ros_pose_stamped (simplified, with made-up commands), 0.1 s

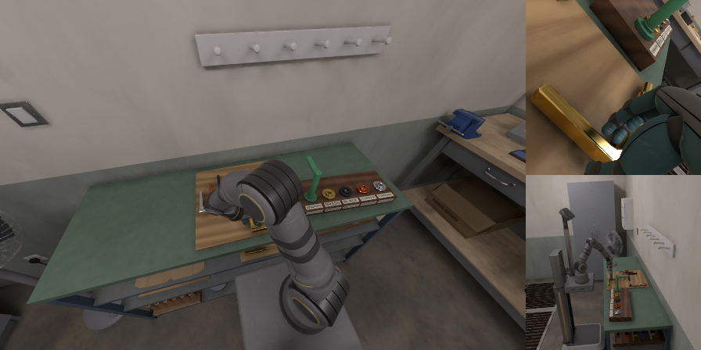R 360 93 32, -2 0 -100, -2 -100 0, 29, tips 13 18 104, 18 59 105, 4 60 105. Base. Camera 16 139 688, 65 -18 -73, -26 -97 0
pose: {position: {x: 0.3598, y: 0.0926, z: 0.0316}, orientation: {x: 1.000, y: -0.011, z: -0.012, w: 0.002}}
gripper: {position: 0.0291}
thumb: {thumb_x: 0.0127, thumb_y: 0.0177, thumb_z: 0.1043}
index: {index_x: 0.0182, index_y: 0.0589, index_z: 0.1055}
middle: {middle_x: 0.0040, middle_y: 0.0598, middle_z: 0.1050}
base: {forward: 0.0000, left: 0.0000, turn_left: 0.000}

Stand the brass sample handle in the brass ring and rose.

pose: {position: {x: 0.3601, y: 0.0918, z: 0.0253}, orientation: {x: 1.000, y: -0.011, z: -0.012, w: 0.002}}
gripper: {position: 0.0216}
thumb: {thumb_x: 0.0127, thumb_y: 0.0217, thumb_z: 0.1043}
index: {index_x: 0.0182, index_y: 0.0529, index_z: 0.1055}
middle: {middle_x: 0.0030, middle_y: 0.0558, middle_z: 0.1050}
